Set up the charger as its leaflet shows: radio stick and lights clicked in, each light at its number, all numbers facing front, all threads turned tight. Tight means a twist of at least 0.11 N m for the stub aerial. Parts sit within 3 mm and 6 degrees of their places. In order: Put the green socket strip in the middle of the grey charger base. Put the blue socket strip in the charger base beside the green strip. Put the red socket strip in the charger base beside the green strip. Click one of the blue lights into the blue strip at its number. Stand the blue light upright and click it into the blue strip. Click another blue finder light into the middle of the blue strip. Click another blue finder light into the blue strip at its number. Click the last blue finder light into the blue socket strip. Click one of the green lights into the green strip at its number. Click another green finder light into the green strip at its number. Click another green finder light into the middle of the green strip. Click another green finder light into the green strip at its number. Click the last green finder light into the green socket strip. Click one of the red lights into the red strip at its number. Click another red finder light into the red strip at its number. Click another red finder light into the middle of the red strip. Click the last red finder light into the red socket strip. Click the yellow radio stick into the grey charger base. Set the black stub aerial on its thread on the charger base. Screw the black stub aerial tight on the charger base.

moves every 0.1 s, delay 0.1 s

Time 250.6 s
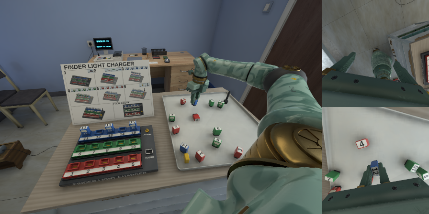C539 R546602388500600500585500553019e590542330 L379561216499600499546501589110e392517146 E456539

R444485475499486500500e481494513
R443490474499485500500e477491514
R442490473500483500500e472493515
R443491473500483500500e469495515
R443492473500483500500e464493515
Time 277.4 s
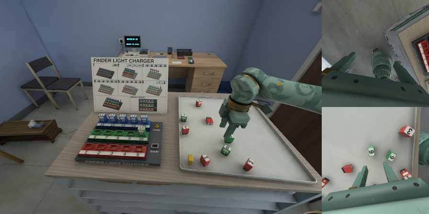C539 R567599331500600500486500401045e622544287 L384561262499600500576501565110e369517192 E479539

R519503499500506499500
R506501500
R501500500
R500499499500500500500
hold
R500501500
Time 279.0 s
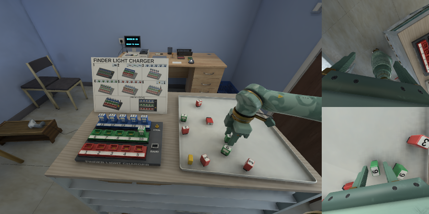C539 R573612331500600500479500402030e625543282 L384561262499600500576501565110e369517192 E479539

hold
hold
hold
R496481500
R488464500500497500500
R469464500500482500500
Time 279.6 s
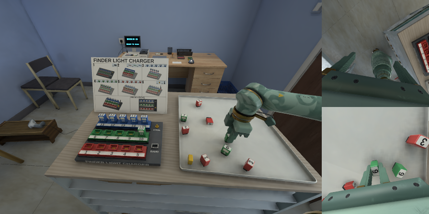C539 R572609331500600500479500402019e625543282 L384561262499600499576501565110e369517192 E479539

R451473501500465500500
R444481502500456500500e469509543
R444485502500454500500e464504543
R447487501500454500500
R448488501501453500500
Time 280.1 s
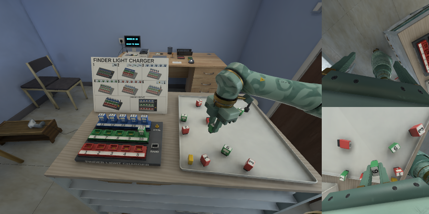C539 R549595332500600500539500408019e613546299 L384561262499600499576501565110e369517192 E479539

R449489502501453501500
R451489501500454501500
R452489501500454501500
R453489501501453501500
R453489501501453501500
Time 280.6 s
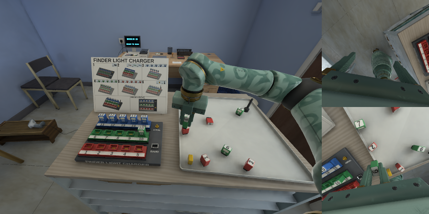C539 R521589333501600500596499472019e591543316 L384561262499600499576501565110e369517192 E479539

R452489501500454501500
R451489502500454501500
R450489502501453501500
R449490501501454501500
R447492501501454501500
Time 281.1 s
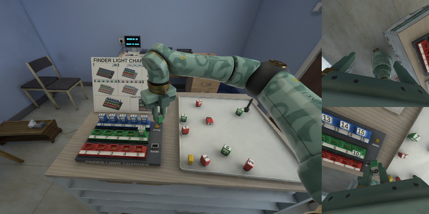C539 R495583334501600500582500557019e566535324 L384561262499600499576501565110e369517192 E479539

R445500502501454501500
R447510502500456501500
R462520502500466501500
R481526501501478502500
R494518501501489502500
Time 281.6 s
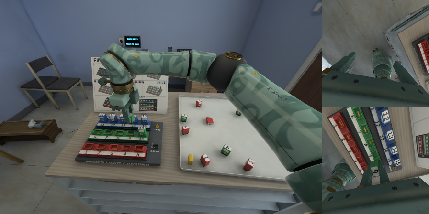C539 R468586335501600499517500599019e540531323 L384561262499600499576501565110e369517192 E479539

R499506501500496501500
R500501500
hold
hold
hold
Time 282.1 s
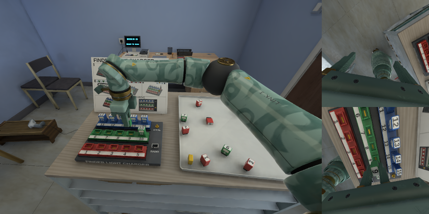C539 R466591335500600500506500600019e538534323 L384561262499600500576501565110e369517192 E479539

R502509500500501500500
R503519500
R503522500
R502520500
R501515500
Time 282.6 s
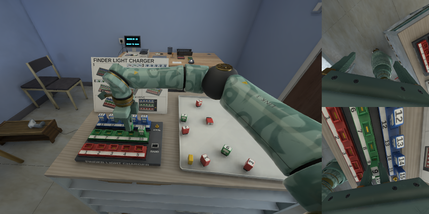C539 R467598335500600500507500600019e539538323 L384561262499600500576501565110e369517192 E479539

R500511500
R500509500
R500510500
R500509500
hold
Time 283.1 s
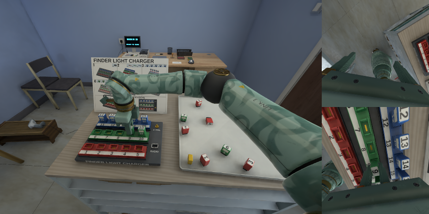C539 R467603336500600500507500600019e538541323 L384561262499600500576501565110e369517193 E479539

hold
R501500500
R501497500
R500496500
hold
hold
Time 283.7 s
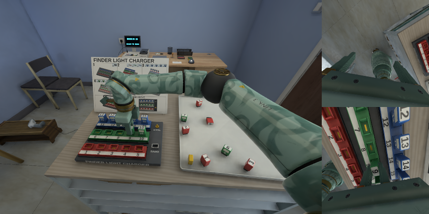C539 R467603335500600500507500600019e539541323 L384561262499600499576501565110e369517192 E479539

hold
hold
R501500500
R501502500500500500518
hold
hold
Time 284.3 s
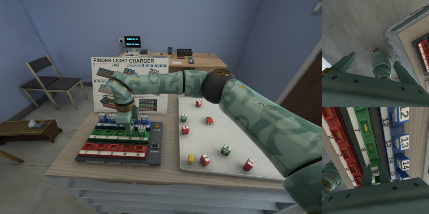C539 R467603336500600500507500600033e539541323 L384561262499600500576501565110e369517192 E479539

hold
R500496499
R500480499
R502463500500501500500
R513457503500504500500
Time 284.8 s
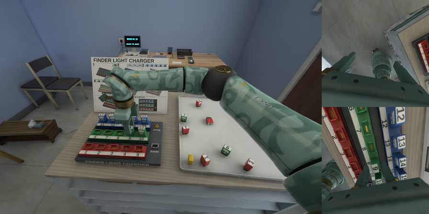C539 R467597336500600500507500600037e539539323 L384561262499600499576501565110e369517192 E479539

R527460506500506500503
R542478511500508500500
R553498515500509500500
R559507517499509500500e555508501
R561508517499510499500e554509497
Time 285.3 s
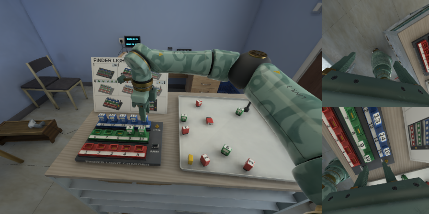C539 R487586341499600501521500598040e555530324 L384561262499600500576501565110e369517192 E479539

R559508516500510499500
R559507516500511499503
R559507516500511500500
R560507517500511500500
R559507517499511499500
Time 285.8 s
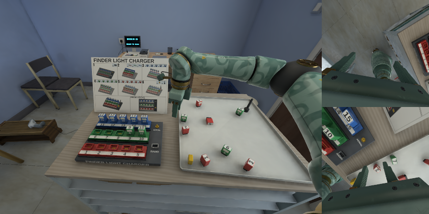C539 R519589350499600501540500592043e583534320 L384561262499600500576501565110e369517192 E479539

R559507517499511499500
R558507516500511500500
R559507517500512500503
R558507517500511499500
R558507516500511499500
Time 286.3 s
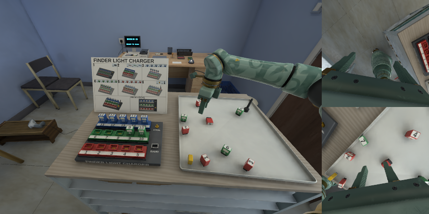C539 R551593360499600500558501581046e602537309 L384561262499600500576501565110e369517192 E479539

R558507516500511499500
R559507517501510500500
R558507517501510500500
R558506517500510499500
R558506517500509499500
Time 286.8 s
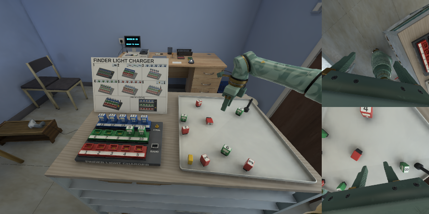C539 R584597368499600500573501568046e611539301 L384561262499600500576501565110e369517192 E479539

R555506516501508499500
R546505514501506499500
R534503511501504499500
R518502506
hold
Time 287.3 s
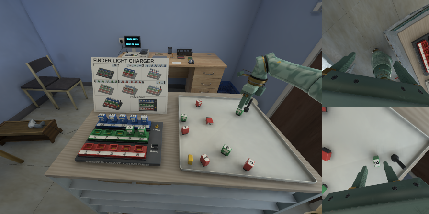C539 R608600375500600500581500559046e611541302 L384561262499600500576501565110e369517192 E479539

hold
R499499500500500500500
hold
hold
hold
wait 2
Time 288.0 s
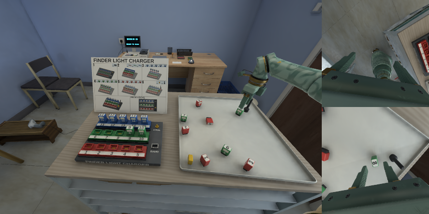C539 R609600375500600500581500559046e610541303 L384561262499600500576501565110e369517192 E479539

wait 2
R499508500
R498517500500501500500
R499523500
R499523499
R500515499
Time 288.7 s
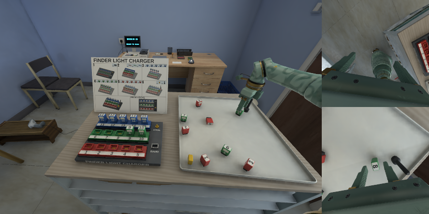C539 R608607375500600500581500558046e610543303 L384561262499600500576501565110e369517192 E479539

R500507500501500500460
R500502500500500500460
R501500499500500500460
R501500499500500500481
hold
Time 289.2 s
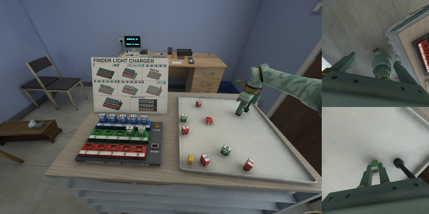C539 R608611375500600500581500558019e609545303 L384561262499600500576501565110e369517192 E479539

R500500500
hold
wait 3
R493482498
R483467495500499500500
R464469489500496500500
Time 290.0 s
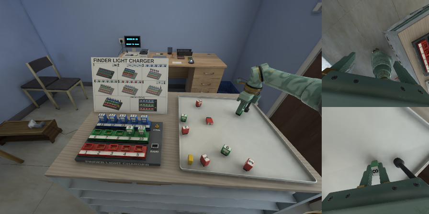C539 R607609375500600500581500558019e610544303 L384561262499600499576501565110e369517192 E479539

R448481485499493500500
R440488484499491500500
R438491484499490501500e495494504
R437492483500490501500e490494510
R438492482500490501500e487494512
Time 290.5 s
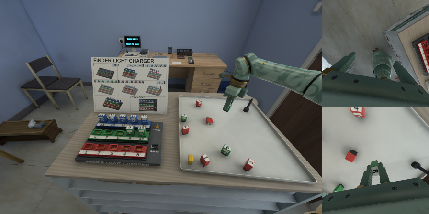C539 R580598368500600500573499568019e611540302 L384561262499600499576501565110e369517192 E479539

R437492482499489500500e482495515
R438491483499489500500
R438492483499489501500
R439492484500489501500
R438491484500489500500
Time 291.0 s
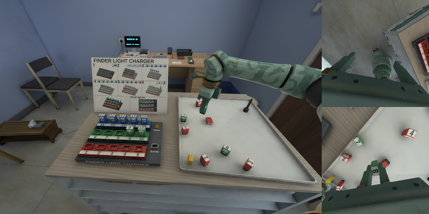C539 R547594360500600500558500581019e600538311 L384561263499600499576501565110e369517193 E479539

R438491483500488500500
R439492483500488501500
R440492484500489501500
R439492484500489501500
R440491484500489500500
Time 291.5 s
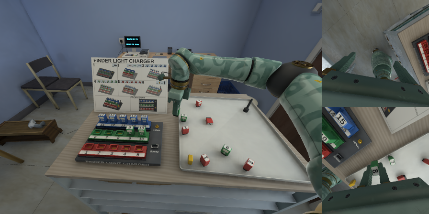C539 R513590352500600500539500592019e579535321 L384561262499600499576501565110e369517192 E479539

R440491483500490500500
R439492483500490501500
R439492484500490501500
R439492484501490501500
R440494485501491501500
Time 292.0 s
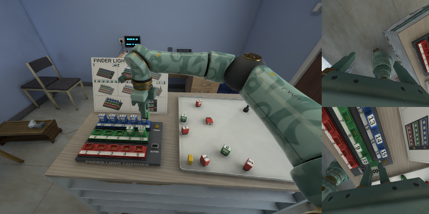C539 R480586343501600499521501598019e550532324 L384561262499600499576501565110e369517192 E479539

R444499486501492501500
R459511490501494501500
R476520494501496501500
R491515498500497501500
R499506500
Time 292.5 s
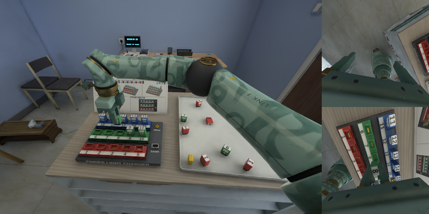C539 R455589337500600500507500600019e525533318 L384561262499600499576501565110e369517193 E479539

hold
hold
hold
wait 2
R501499501
hold
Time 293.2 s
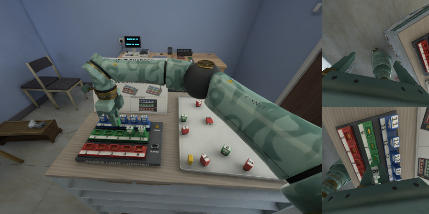C539 R454591337500600500506500600019e525534318 L384561262499600500576501565110e369517192 E479539

hold
hold
R501510499500501500500
R501519499
R501522499
R501520499
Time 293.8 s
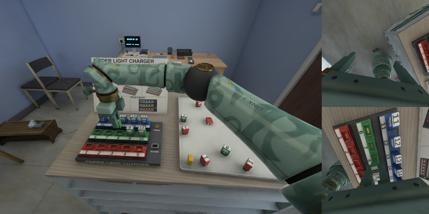C539 R454595337500600500507500600019e525537319 L384561262499600500576501565110e369517192 E479539

R501516499
R500511500
R500509500
R502511500
R502510500
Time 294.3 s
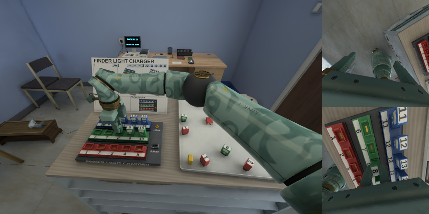C539 R454602337499600500507500600019e525541319 L384561263499600500576501565110e369517193 E479539

hold
hold
R502501500
R502497500
hold
R502497500
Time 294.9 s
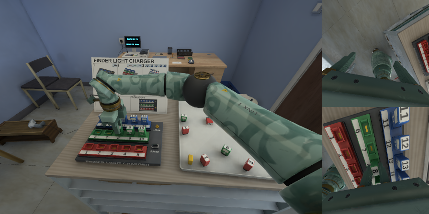C539 R454603336499600500507500600019e525541319 L384561262499600499576501565110e369517192 E479539

hold
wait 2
R502499500
R502501500500500499518
hold
hold
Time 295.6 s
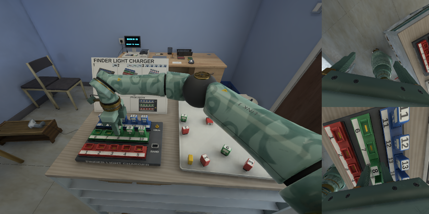C539 R454603337499600500507500600037e525542319 L384561262499600500576501565110e369517192 E479539

hold
R500496499
R500479499
R502460500500501500500
R511451503500502500500
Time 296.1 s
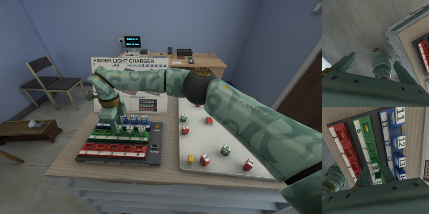C539 R454597336500600500507500600037e525539319 L384561262499600499576501565110e369517192 E479539

R523453507500503500500e522475506
R540474514500504500500
R553498520500505500500
R558512522500505500500
R560517521499505499500
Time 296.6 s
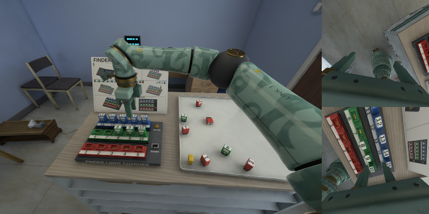C539 R473583343499600501514499599037e541529323 L384561262499600500576501565110e369517192 E479539

R559518521499505499500
R559518521500506500500
R558518521500506500500
R558518521500505499500
R556517520500504499500
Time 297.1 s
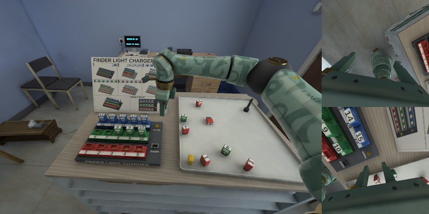C539 R505593355499600500524500597037e569534323 L384561262499600500576501565110e369517192 E479539

R554516520500504500500
R546513517500504500500
R535510513
R519505507500501499500
hold
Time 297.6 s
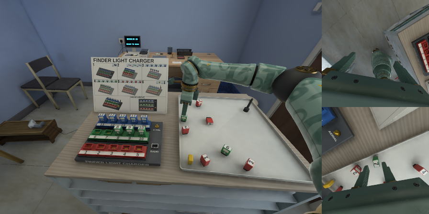C539 R530600364499600500530500596037e586538319 L384561262499600500576501565110e369517192 E479539

hold
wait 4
R500500499
hold
R500499499
hold
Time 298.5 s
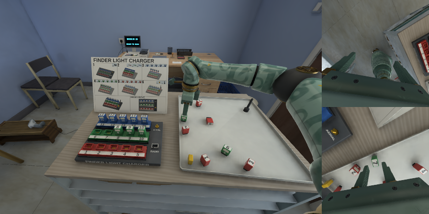C539 R530600364500600500530500595037e587538318 L384561262499600500576501565110e369517192 E479539

hold
R500509500
R499518500
R499523499
R500522499
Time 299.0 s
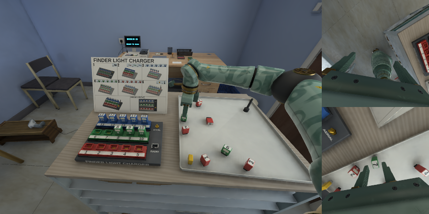C539 R530604364500600500530500595037e586540319 L384561262499600500576501565110e369517192 E479539

R500515500
R500508500500500500463
hold
hold
hold
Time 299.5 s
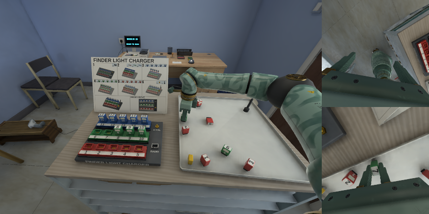C539 R530611364500600500530500595019e586544319 L384561262499600500576501565110e369517192 E479539

hold
hold
R500478499
R498456499500498500500
R487447495500496500500
R472451491500495500500
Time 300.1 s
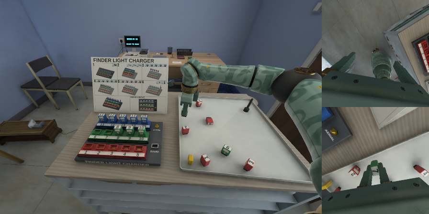C539 R529599363500600500528500596019e586539319 L384561262499600500576501565110e369517192 E479539

R454467487500494500500
R442485484500493500500
R437495482500492500500
R436498482500492500500
R436499482500493500500
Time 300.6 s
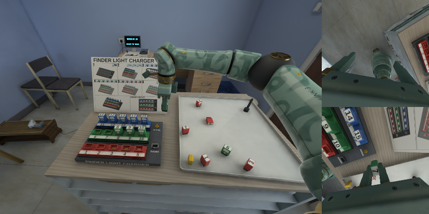C539 R501588356500600500516500599019e569531323 L384561262499600499576501565110e369517192 E479539

R438499482500494501500
R448499485500495501500
R462500489
R480500494501499501500
R494500498
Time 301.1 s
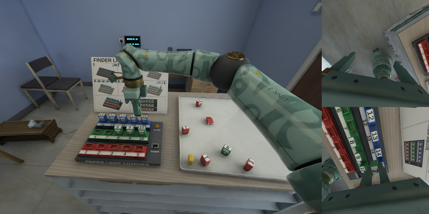C539 R473587348500600500507500600019e543531323 L384561262499600499576501565110e369517192 E479539

hold
hold
hold
hold
B500503500
B500512499
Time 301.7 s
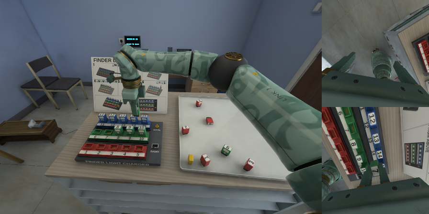C539 R473587348500600500507500600019e542531323 L384561262499600500576501565110e369517192 E479539

B500524499
B500534499
R497499498 B501542499
B501545499
B500545499
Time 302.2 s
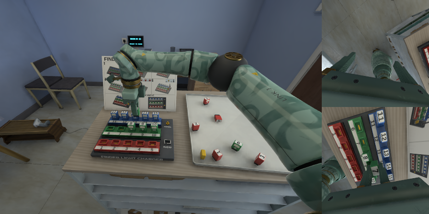C539 R473587348500600500507500600019e544531324 L384561262499600500576501565110e371517193 E479539

B500539499
B500531499
B500520499
hold
hold
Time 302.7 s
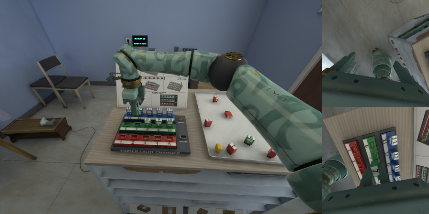C539 R473587348500600501507499600019e543531323 L384561262500600500576501565110e370517193 E479539

hold
hold
hold
hold
hold
